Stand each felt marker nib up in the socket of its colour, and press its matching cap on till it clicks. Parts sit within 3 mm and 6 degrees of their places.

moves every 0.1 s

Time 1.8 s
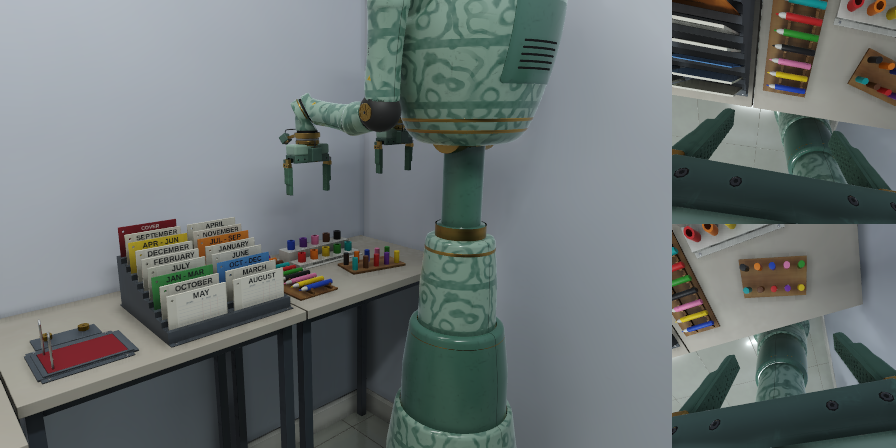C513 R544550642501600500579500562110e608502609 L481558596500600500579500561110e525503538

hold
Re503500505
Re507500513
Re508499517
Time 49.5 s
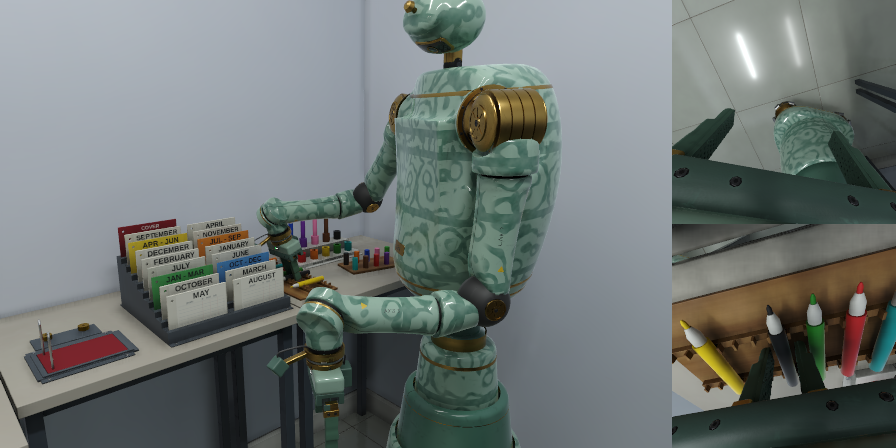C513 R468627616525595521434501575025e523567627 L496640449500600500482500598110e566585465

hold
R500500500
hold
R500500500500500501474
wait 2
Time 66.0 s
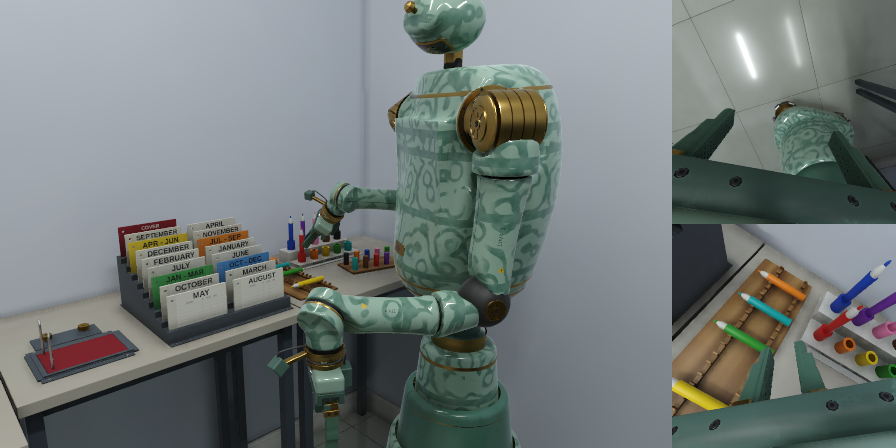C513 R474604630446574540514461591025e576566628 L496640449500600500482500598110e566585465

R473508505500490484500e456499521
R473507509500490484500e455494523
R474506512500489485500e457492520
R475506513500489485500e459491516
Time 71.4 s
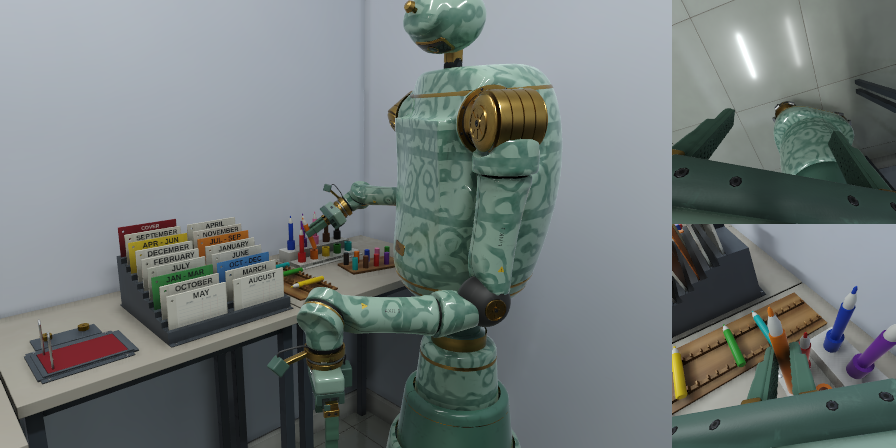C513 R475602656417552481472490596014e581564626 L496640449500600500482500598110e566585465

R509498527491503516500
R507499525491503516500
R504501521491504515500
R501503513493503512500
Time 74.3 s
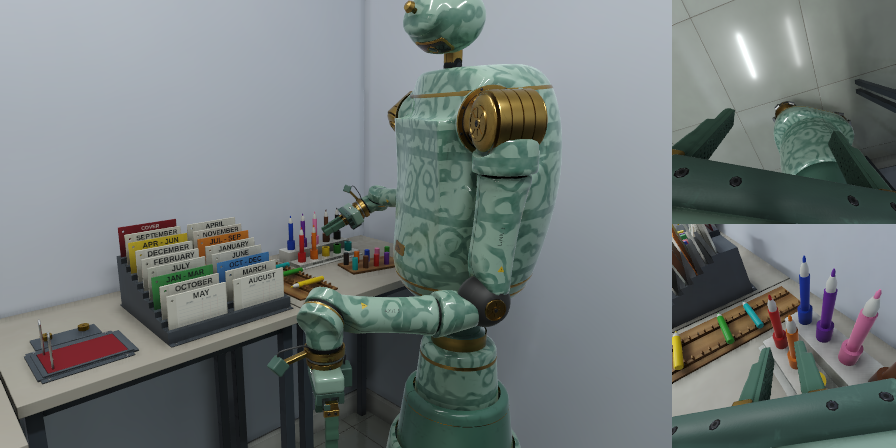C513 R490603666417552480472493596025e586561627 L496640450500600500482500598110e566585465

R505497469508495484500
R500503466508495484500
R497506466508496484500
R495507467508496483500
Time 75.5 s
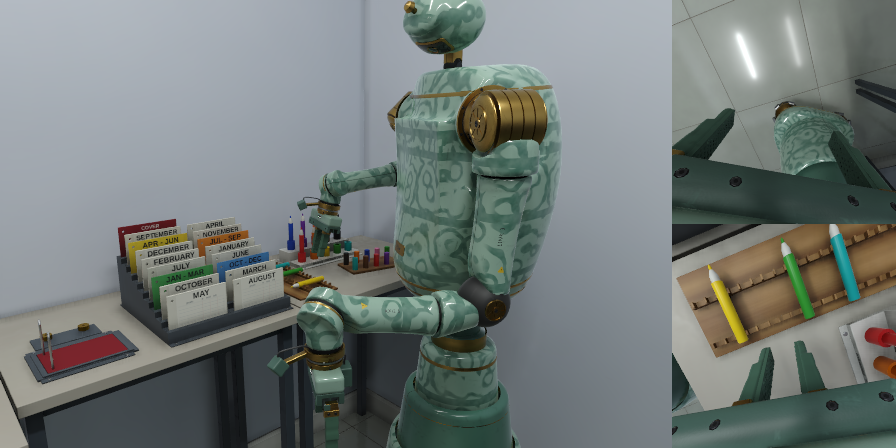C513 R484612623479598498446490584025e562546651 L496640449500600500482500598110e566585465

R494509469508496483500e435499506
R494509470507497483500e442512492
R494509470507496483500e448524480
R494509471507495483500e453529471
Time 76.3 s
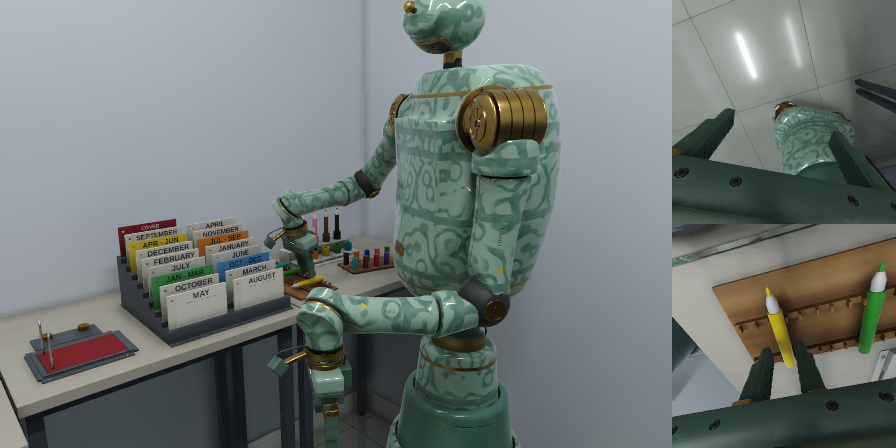C513 R479620602523595520434500576025e522558637 L496640449500600500482500598110e566585465

hold
R501500500500500500500
hold
hold
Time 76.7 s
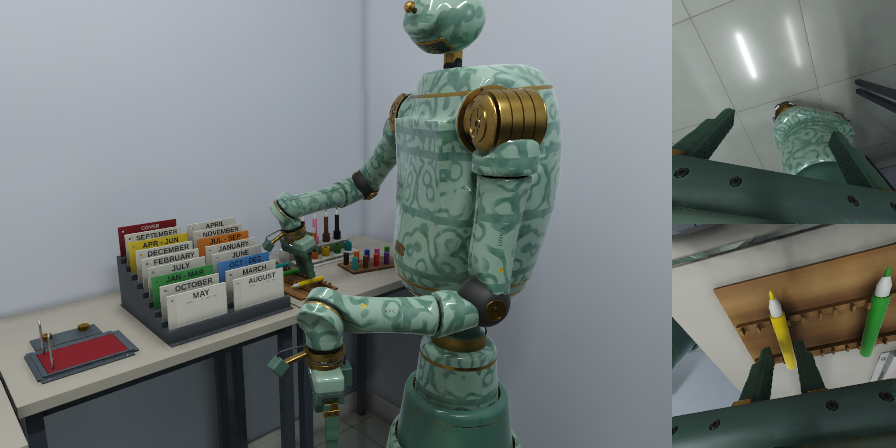C513 R479620602524595521434500575025e521559636 L496640449500600500482500598110e566585465

Re507510493
Re514520485
Re516524480
Re515524478
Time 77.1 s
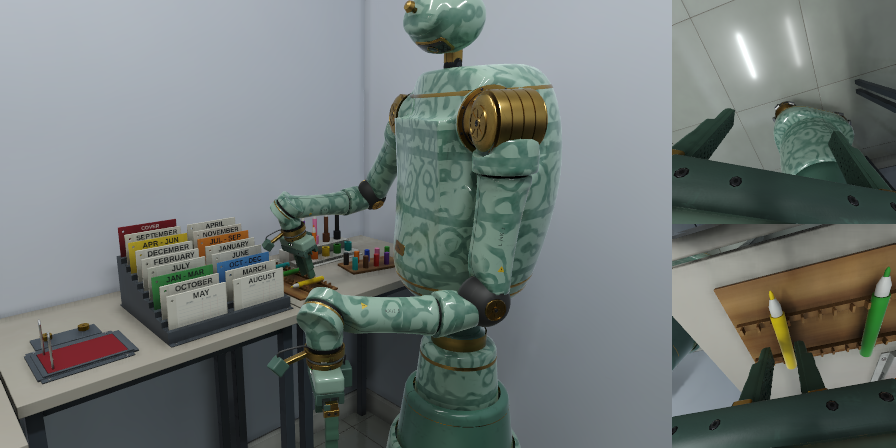C513 R479620602524595520434501575025e526565631 L496640449500600500482500598110e566585465

Re514523476
Re512519476
hold
Re502505494
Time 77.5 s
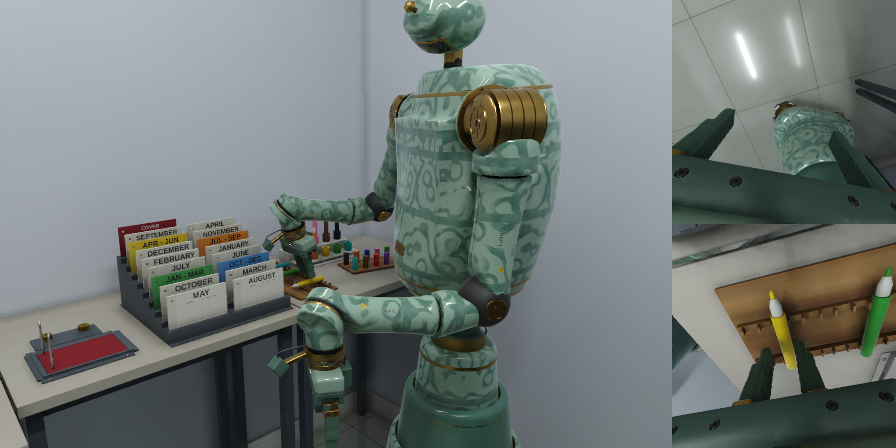C513 R479620602524595521434501575025e531573622 L496640449500600500482500598110e566585465

hold
hold
hold
R499508501e503504493
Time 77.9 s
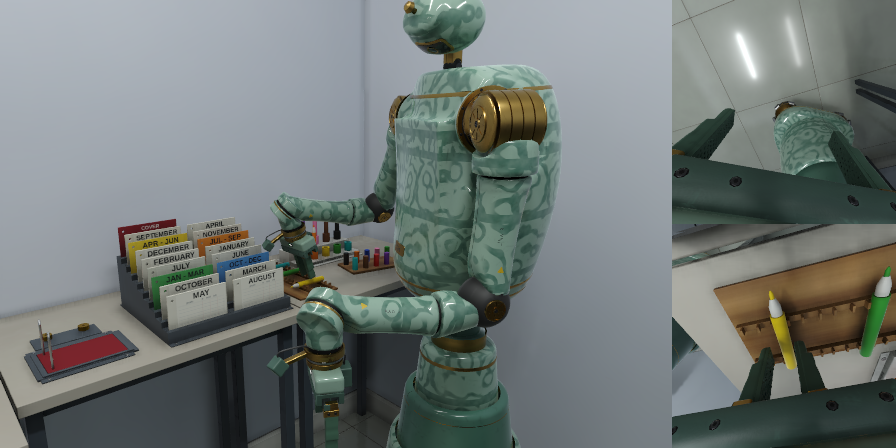C513 R479621602524595521434500575025e531574621 L496640449500600500482500598110e566586465

R498516502e505507489
R499517501e505505492
R500513500500500501500e503502497
R501507500e501499502
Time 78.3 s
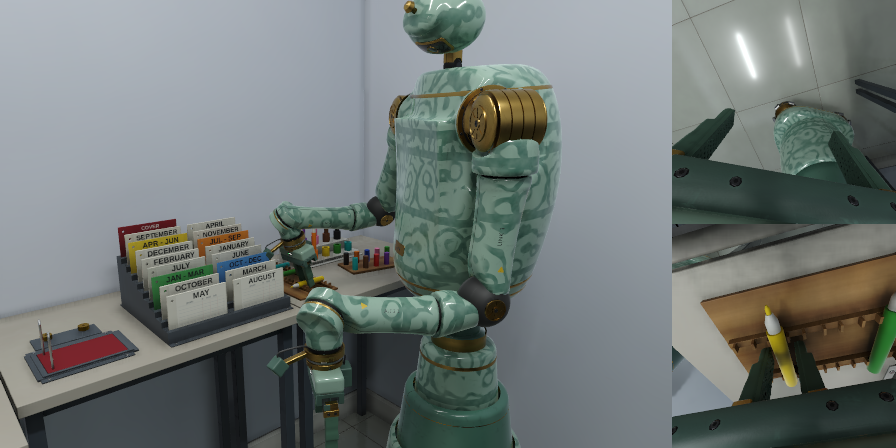C513 R479627602524595521434500575025e532575618 L496640449500600500482500598110e566585465

R501503500e499498505
Re499498504
hold
hold
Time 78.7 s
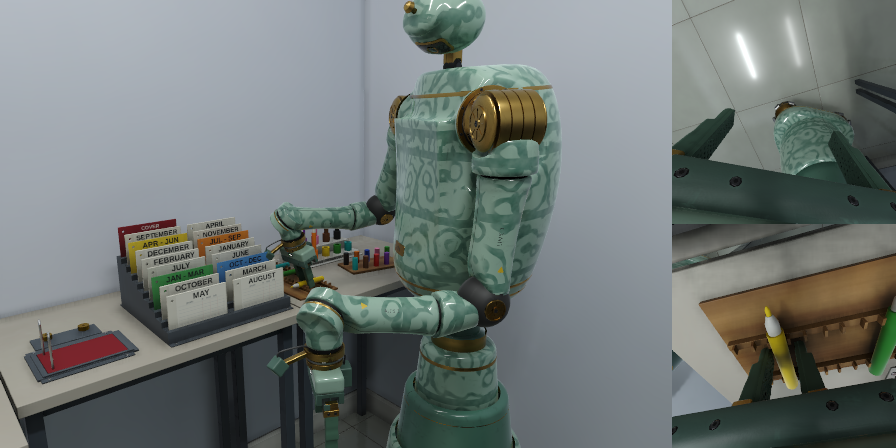C513 R479628602524595521434500575025e532575620 L496640449500600500482500598110e566585465

R500500500500500500474
hold
hold
hold
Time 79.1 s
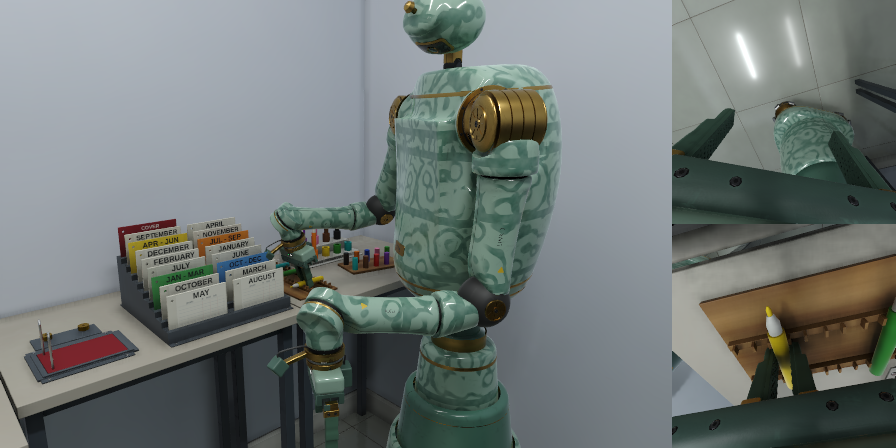C513 R479628602524595521434500575014e532575619 L496640449500600500482500598110e566585465

R500498500500501501500
R500491500498501504500e503494512
R500483502496502508500e507488523
R500478510494504512500
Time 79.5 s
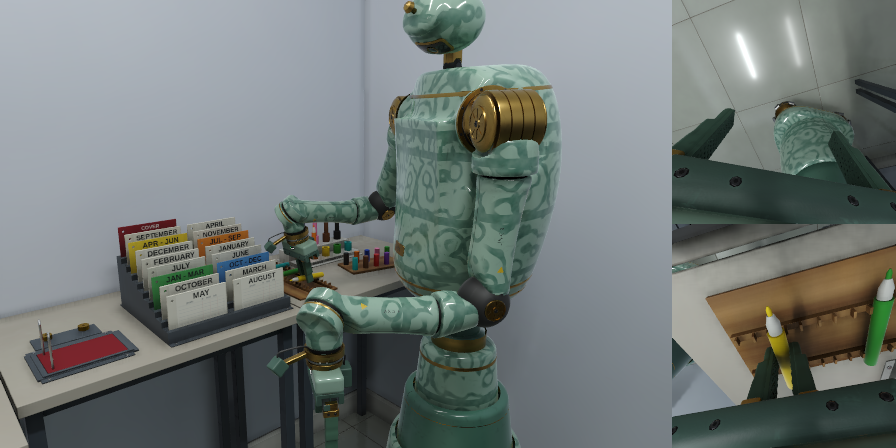C513 R479623603516597517436497577014e534572624 L496640449500600500482500598110e566585465

R500475518492505515500
R501477525491505516500
R501481531492505517500e544491514
R502485533493505517500e546495505
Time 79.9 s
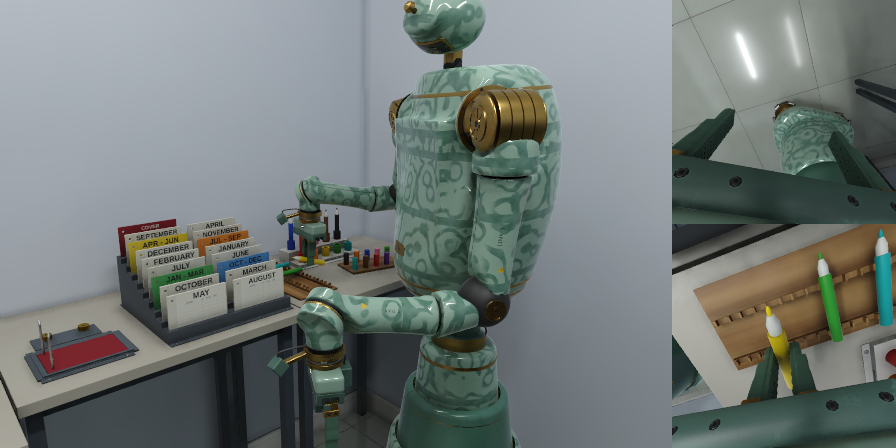C513 R479614615492600503443493582014e549568633 L496640449500600500482500598110e566585465

R503487534492505517500e546496498
R503488534492505517500e544498492
R504489534493505517500e540500487
R505490535493505518500e536502483
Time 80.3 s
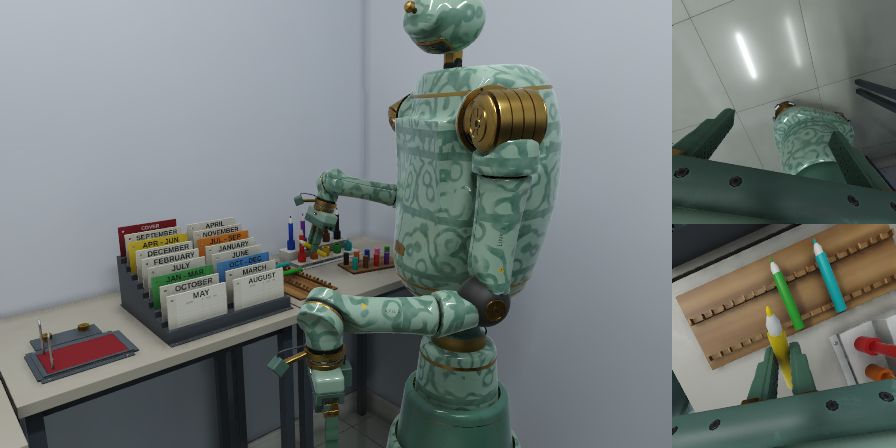C513 R480609629468594493452490587014e568566631 L496640449500600500482500598110e566585465

R505491535492505518500e530502482
R505492535492505517500e524503482
R506493535492505517500e517503483
R507493535493505517500e512504485
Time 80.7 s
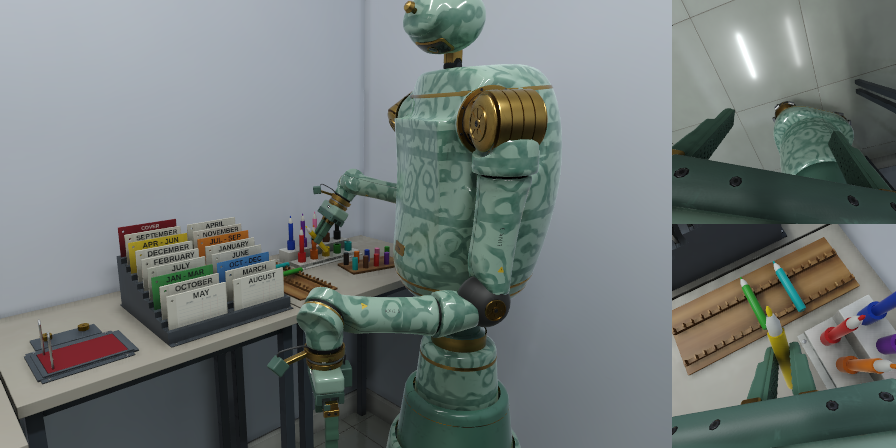C513 R483605645444581485461490592014e579567624 L496640449500600500482500598110e566585465

R507493535493505517500e507505487
R507494535492505518500
R507495535492505518500
R507496535493505517500
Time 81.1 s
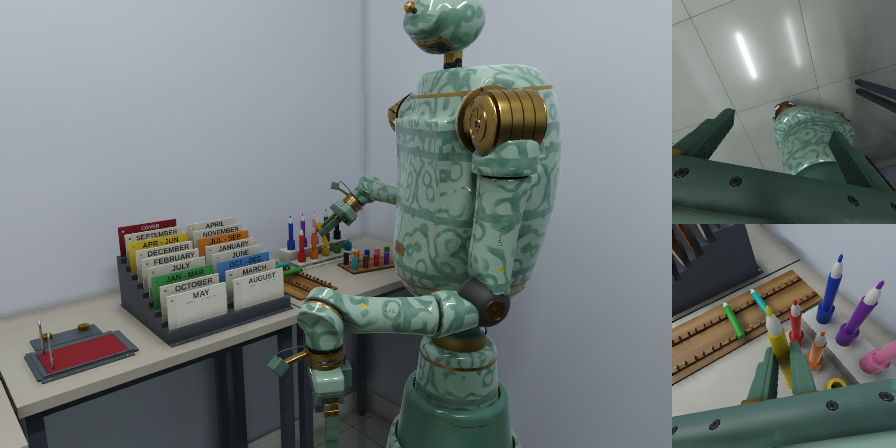C513 R486603660423561481470493595014e580569620 L496640449500600500482500598110e566585465

R507497535492505516500
R506498533492505517500
R505499530493505517500
R502501522494504514500
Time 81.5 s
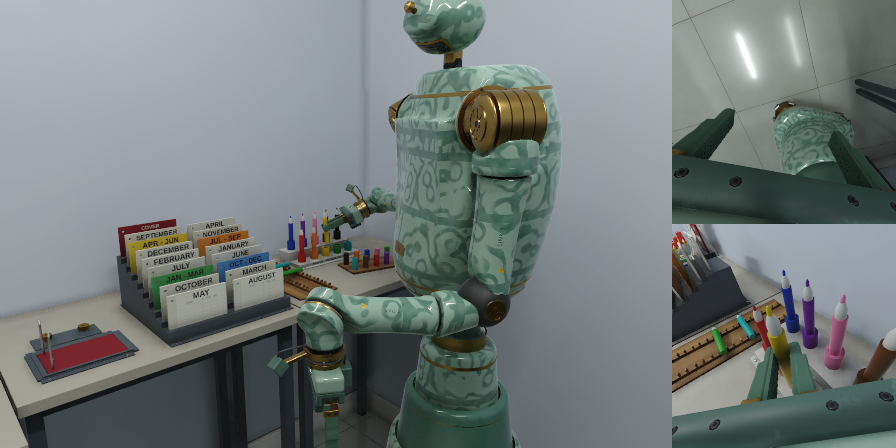C513 R488602674410538481478497598014e574571621 L496640449500600500482500598110e566585465

R499502513495503510500
R499502506497502505500
hold
hold
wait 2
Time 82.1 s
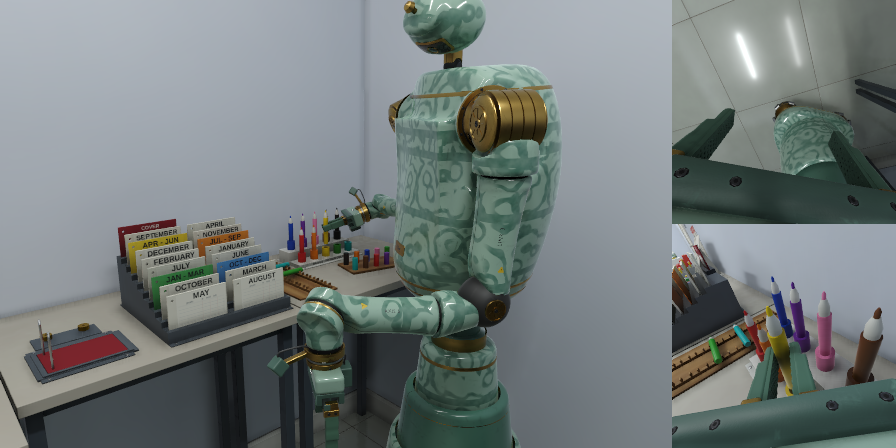C513 R488603676407531481480500598014e570572622 L496640449500600500482500598110e566585465

hold
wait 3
R500505500
R500509500
R499510500
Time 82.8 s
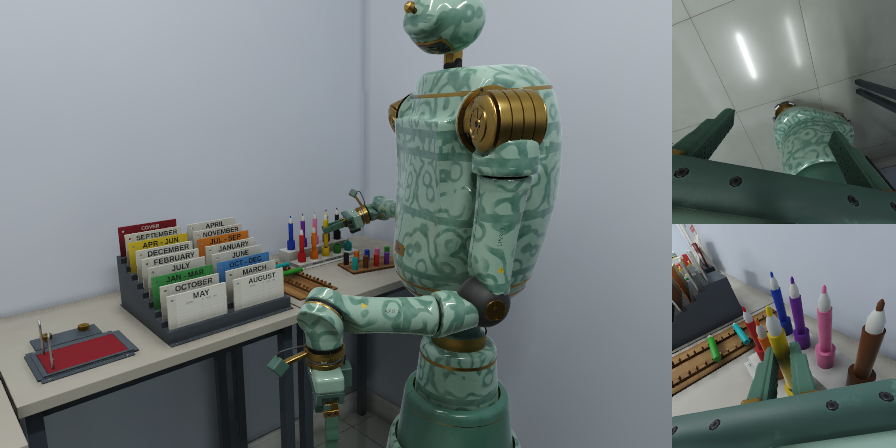C513 R488605676407531481480500598014e569572622 L496640449500600500482500598110e566585465

R500510500
R500512500
R500515500
R500514500
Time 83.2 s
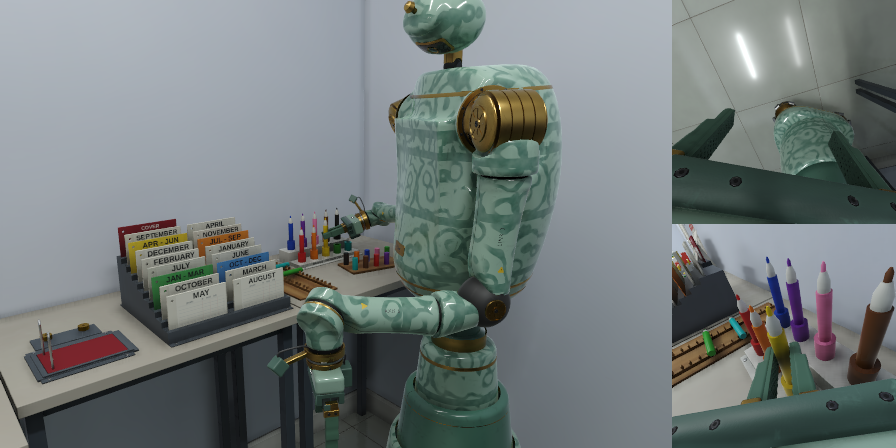C513 R487610676407531481480500598014e566573622 L496640449500600500482500598110e566585465

R500511499
R501506500
R501502500
hold
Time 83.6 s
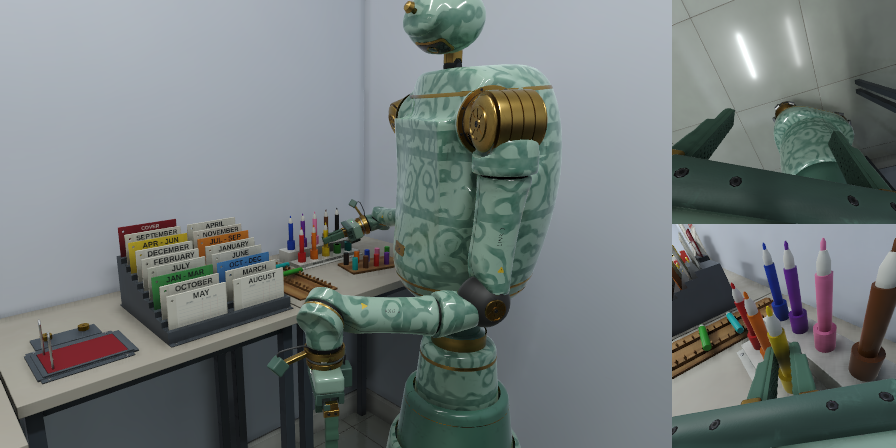C513 R488614676407532481480500598014e565573622 L496640449500600500482500598110e566585465

hold
R500499500500500500511
R501498500
R506494501502499497500
R512490502505499492500
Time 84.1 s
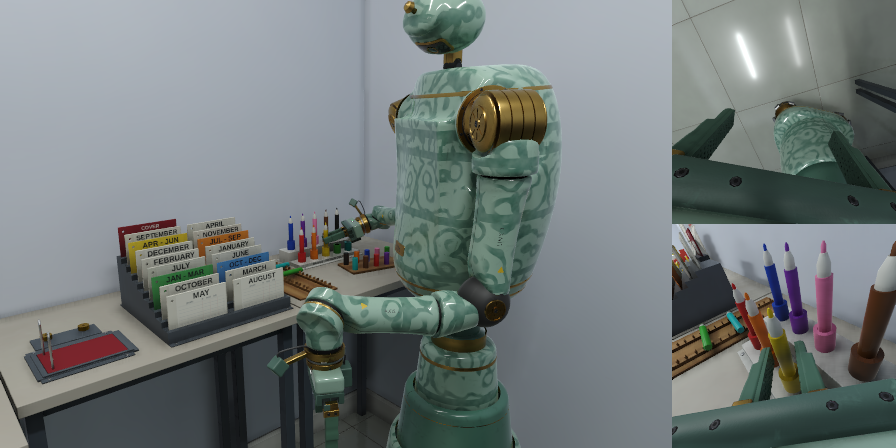C513 R488613676408533481480499598025e566573622 L496640449500600500482500598110e566585465

R519484503507498488500
R522481501508497485500
R517481491509496484500e530487499
R509484480510496484500
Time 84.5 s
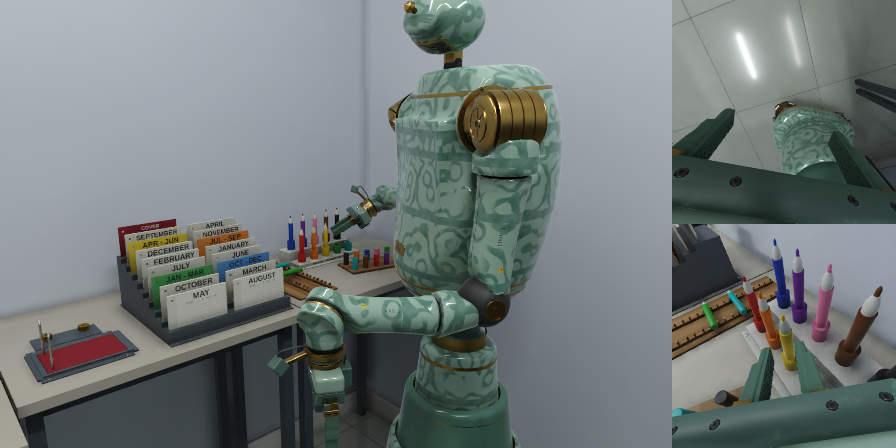C513 R496605675418554483475492596025e579568623 L496640450500600500482500598110e566585465

R497492473510497484500
R486500470509497485500
R480505469509496484500
R479507469509496484500
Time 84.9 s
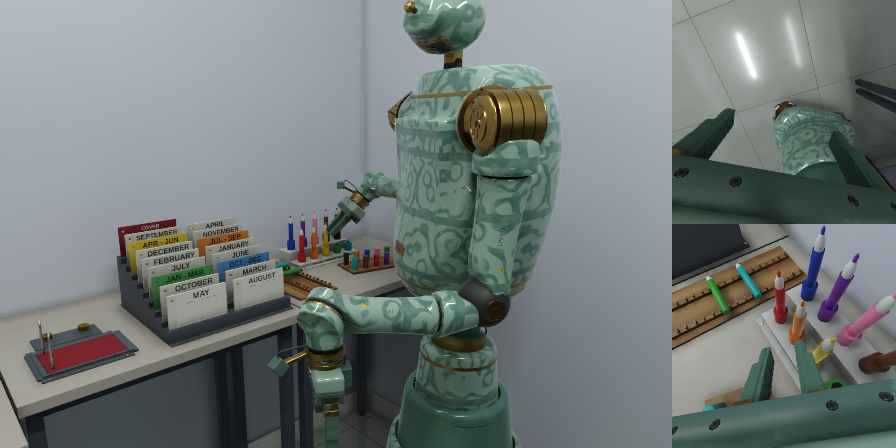C513 R492605663434575489467485593025e584565623 L496640449500600500482500598110e566585465

R480508471509496484500e487499512
R479508471509496484500e480500515
R478508472509497484500e475499518
R479509472509497484500e469499520
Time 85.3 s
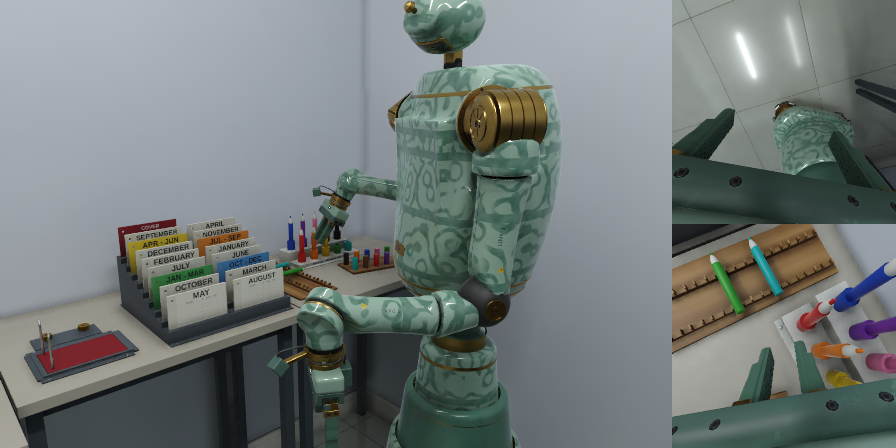C513 R483608650454589498458481589025e577564629 L496640449500600500482500598110e566585465

R479508472509496484500e463499520
R479508472509496483500e456499518
R479508473509497483500
R479509473509497484500
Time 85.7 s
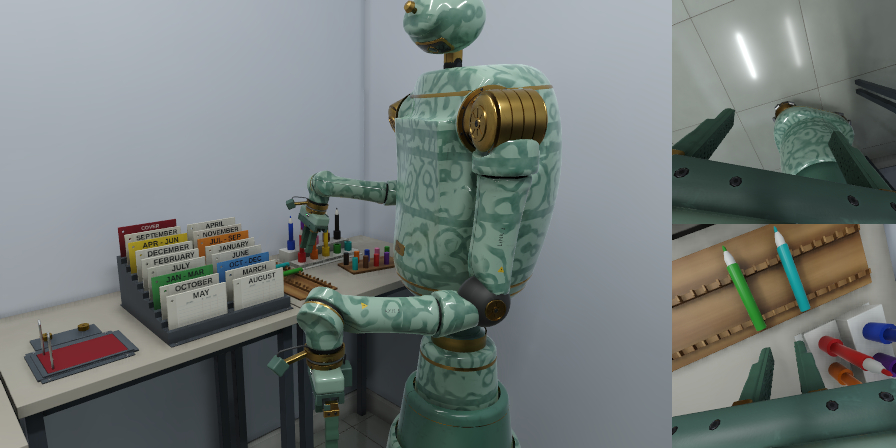C513 R474612638478597510449480583025e558564636 L496640449500600500482500598110e566585465

R480509472509497484500
R480509473509497484500e445507490
R481510475509497484500e447510480
R483510477508496484500
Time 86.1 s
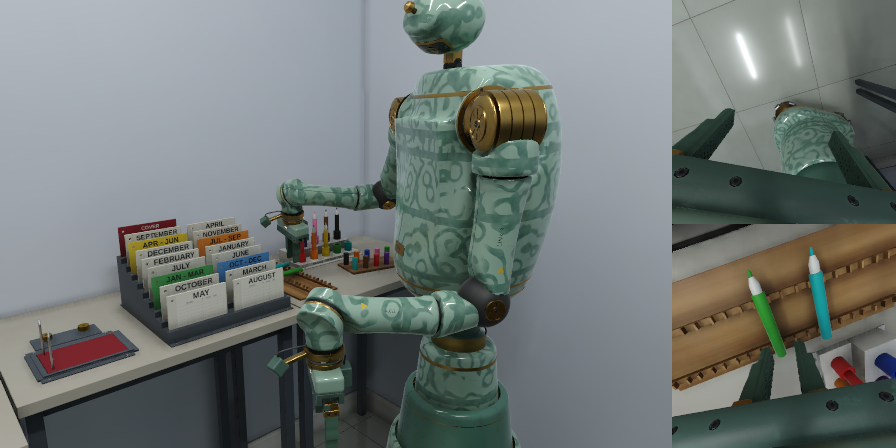C513 R465617627501597523441481578025e535567633 L496640449500600500482500598110e566585465

R488509483507497487500
R493508490506498491500
R497505495503498495500
hold
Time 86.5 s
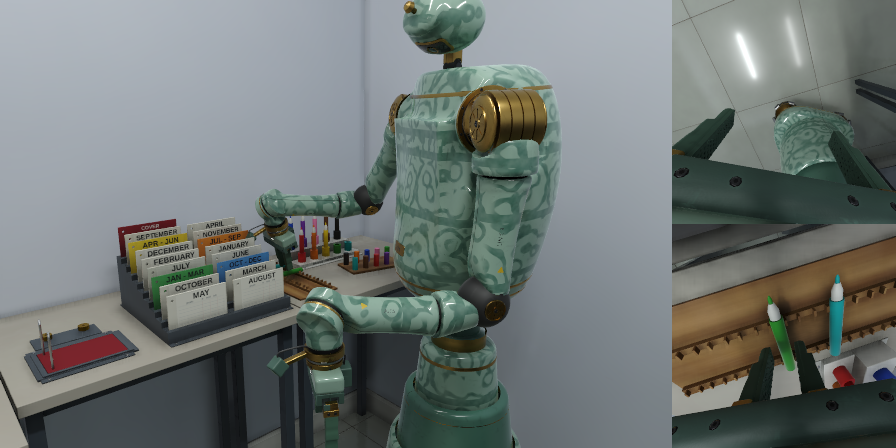C513 R461620622514594532435484574025e523569625 L496640449500600500482500598110e566585465

R500500500500500500500
hold
R501499500
R504499502
R505501505
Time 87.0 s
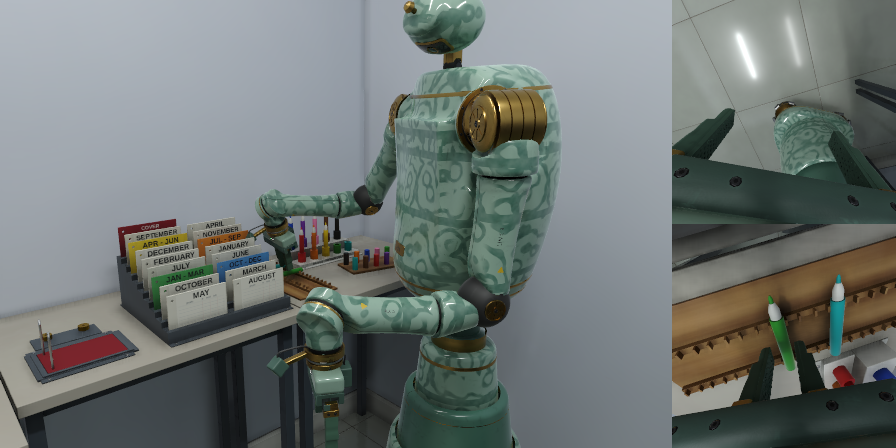C513 R462620622514594532435484574025e523568625 L496640449500600500482500598110e566585465

R503508505
R500515503
R499516502
R499512502
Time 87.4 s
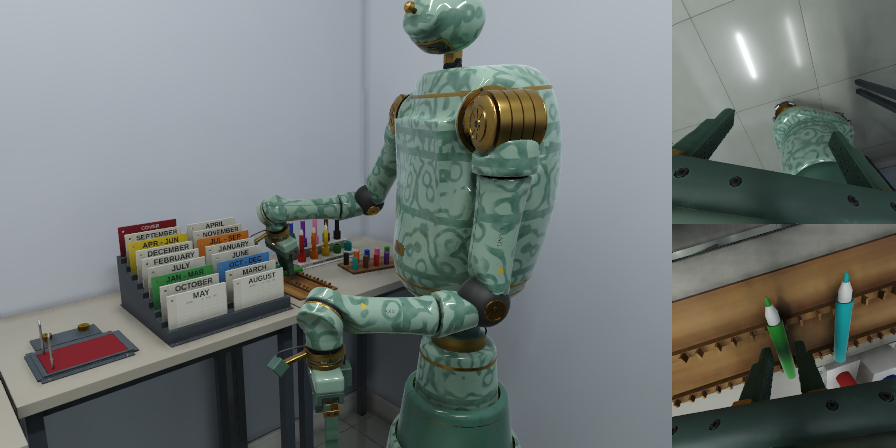C513 R462625624514594532435484574025e524569625 L496640449500600500482500598110e566585465

R500507501
R500503500
hold
hold
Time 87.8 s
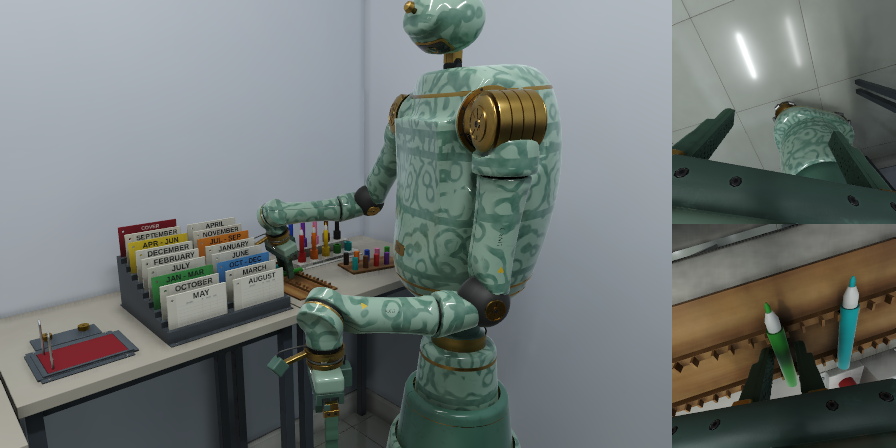C513 R462627624514594532435484574025e524569625 L496640449500600500482500598110e566585465

R500500500500500500474
hold
hold
hold
R501498500499500501500
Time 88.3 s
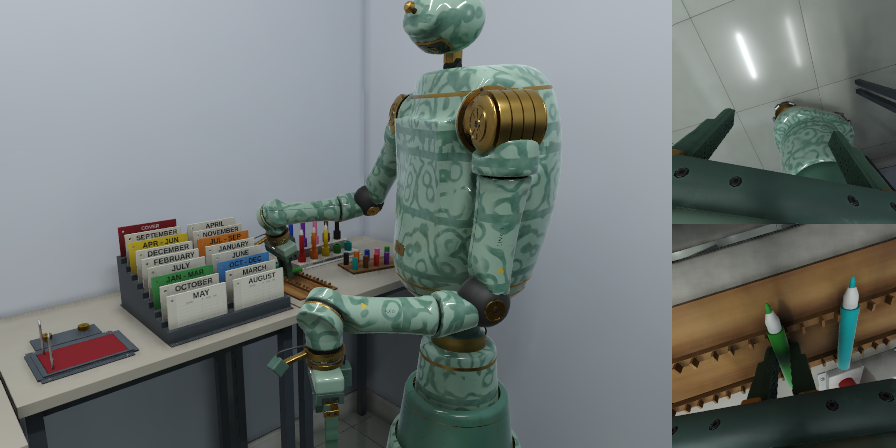C513 R462627624514594532435484574014e524569625 L496640449500600500482500598110e566585465

R501491500497501504500
R502483501496502507500
R506478506493503511500
R511476512491503515500
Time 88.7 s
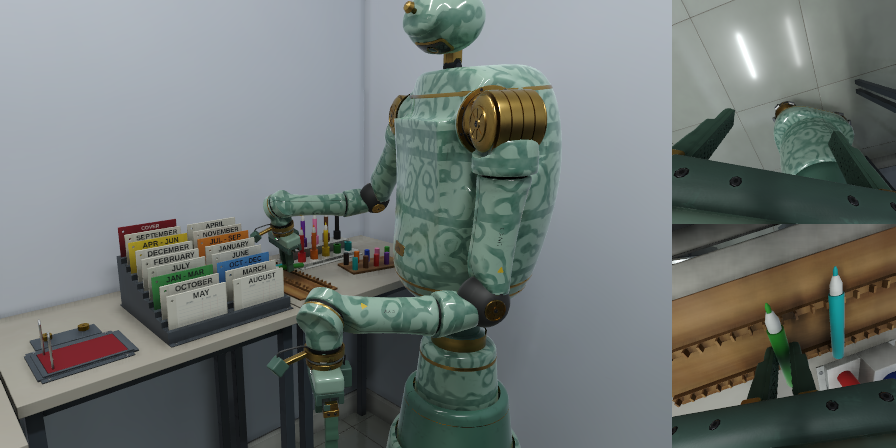C513 R463621625505597526439483577014e530567631 L496640449500600500482500598110e566585465

R514478518490503516500e545487526
R516481522490504516500e549489518
R517484525490504516500e552491511
R518486527491503516500
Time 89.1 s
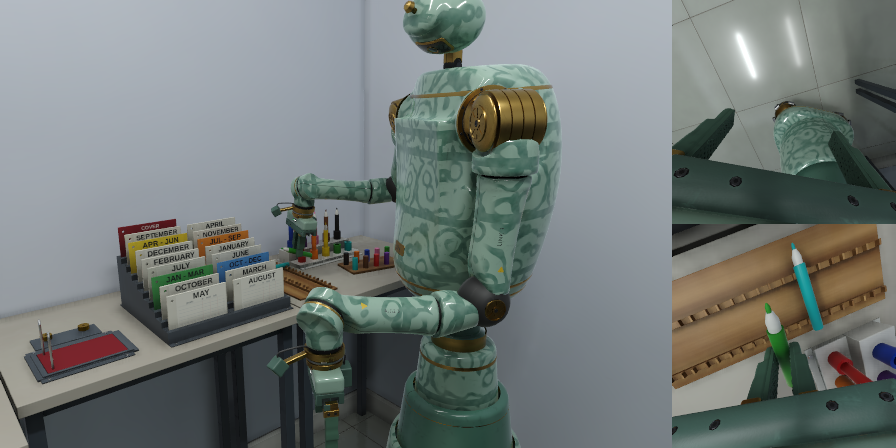C513 R470613634482598511448481583014e551562640 L496640449500600500482500598110e566585465

R519489528491503516500
R519490528491504516500
R520490529491504516500
R520491529491504516500
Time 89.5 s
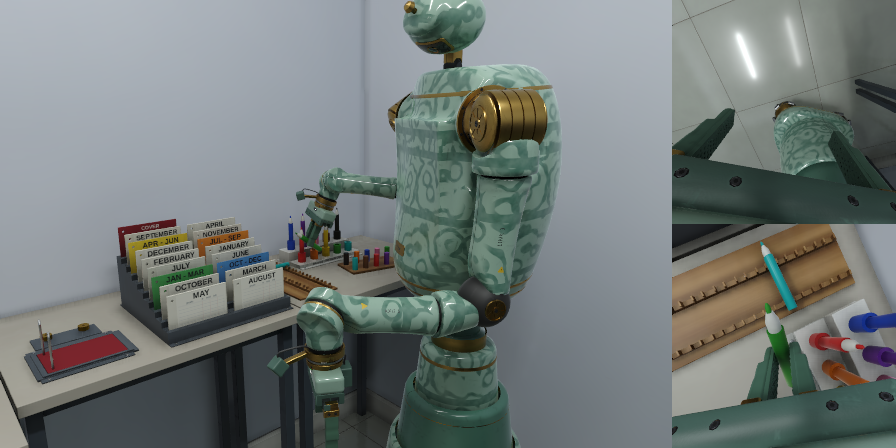C513 R478608646459591499456482588014e572561636 L496640449500600500482500598110e566585465

R520492529491504517500
R520494529491504517500
R521494529491503516500e518505481
R521494529492503516500
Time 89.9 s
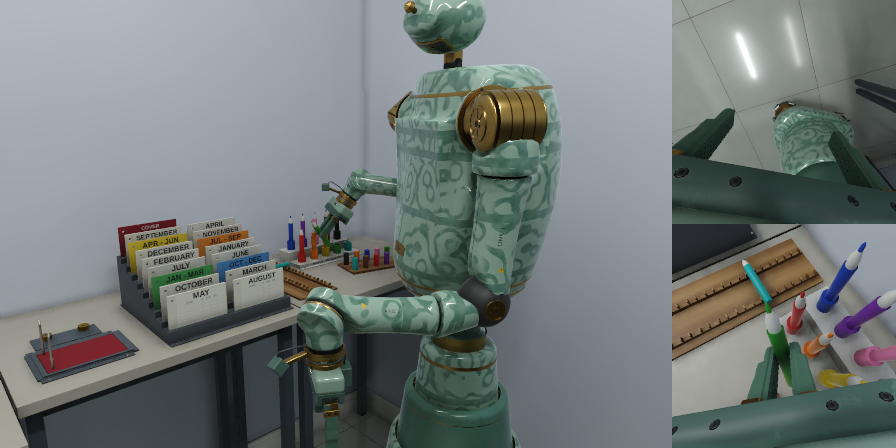C513 R487605659438578489465485593014e583562628 L496640449500600500482500598110e566585465

R521495530491504517500
R520496530491504516500
R519497531491503516500
R517497531491503516500
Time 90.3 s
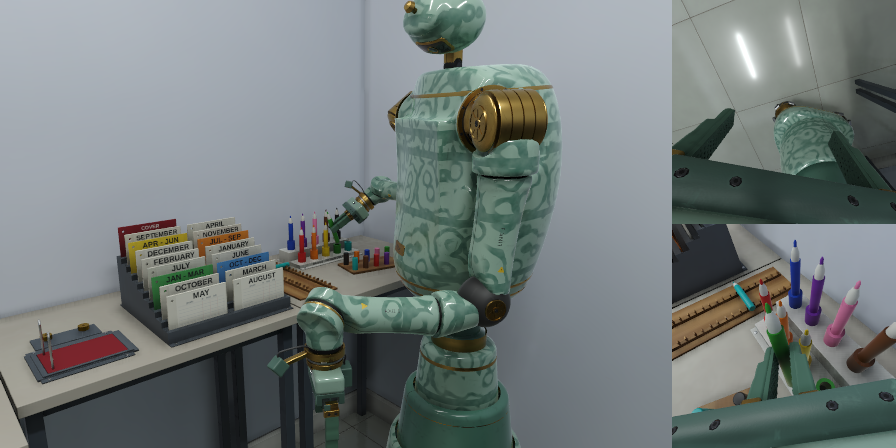C513 R496603672420558484474491596014e584564625 L496640449500600500482500598110e566585465

R512499529491504516500
R507502526491504516500
R500503518493503513500
R496503510494502509500
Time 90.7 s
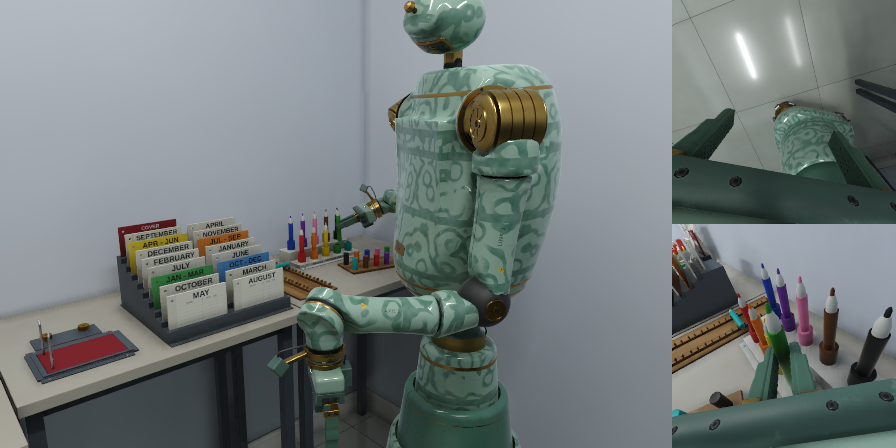C513 R499603683408536482480498598014e576566628 L496640450500600500482500598110e566585465

R496502504497501505500
R499501501
hold
hold
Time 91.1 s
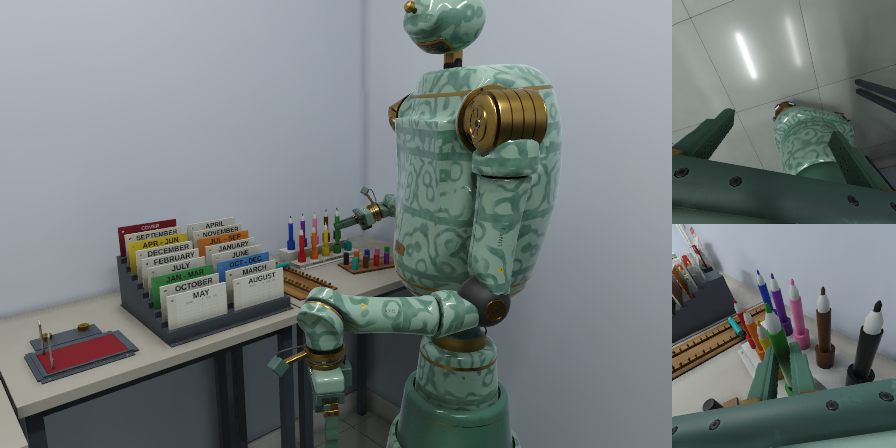C513 R498604684407531482481500598014e573566629 L496640449500600500482500598110e566585465

R500504500
R500508500500500499500
R500509500
R500509500
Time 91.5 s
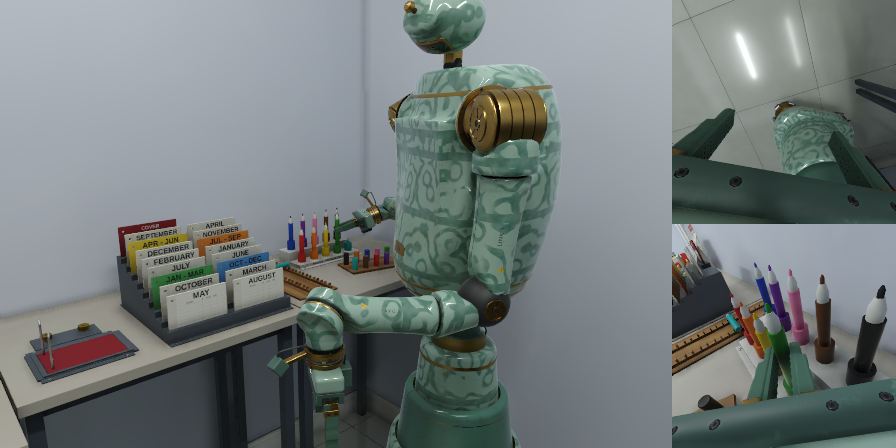C513 R498607685407532482481500598014e571567629 L496640449500600500482500598110e566585465

R500512500
R501516500
R501515500
R501511500
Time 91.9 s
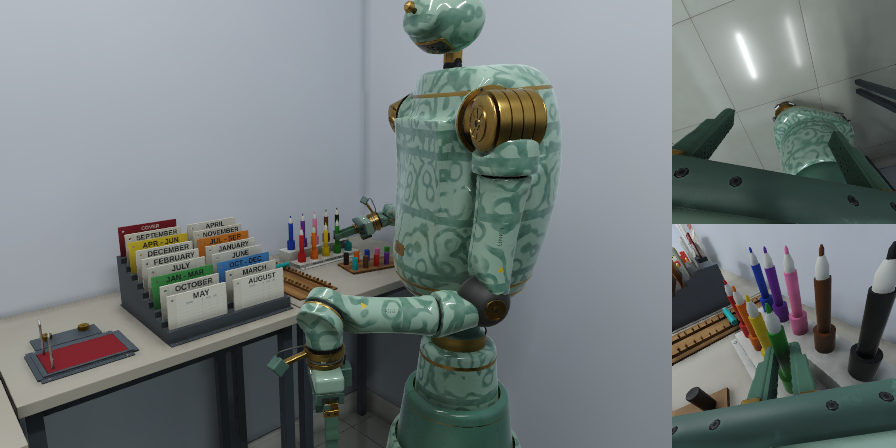C513 R498613684407532482481500598014e568567630 L496640449500600500482500598110e566585465

R501506500
hold
hold
hold
R501499500500500500511
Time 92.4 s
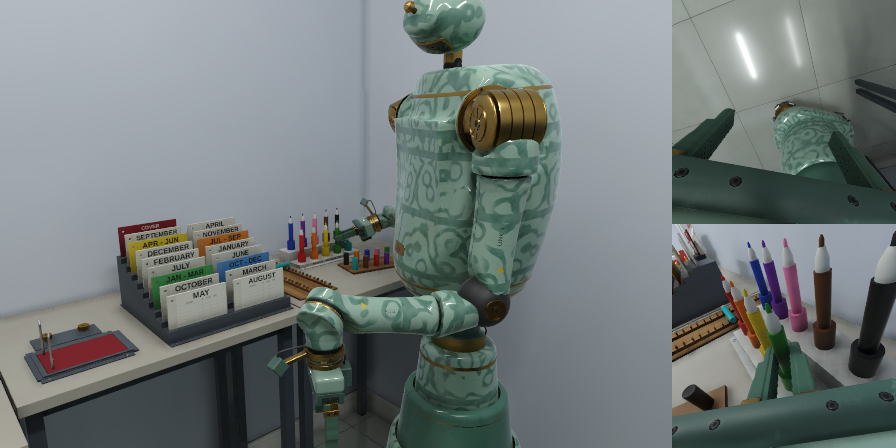C513 R498614684407532482481500598014e566567631 L496640449500600500482500598110e566585465

R502498501500500499500
R507493502502500496500
R514488502505499493500
R522482502508498490500
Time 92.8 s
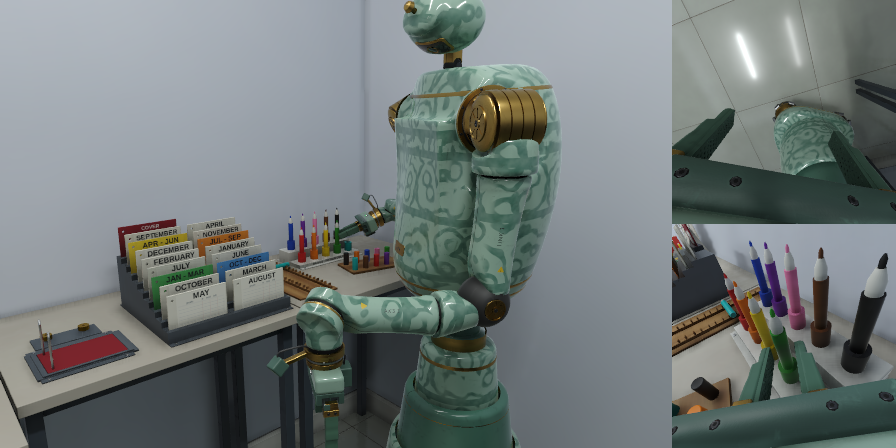C513 R502611685410540483480497598025e572566630 L496640449500600500482500598110e566585465

R525478500509498487500
R517479489510498485500
R505484475510497485500
R491492467510497486500
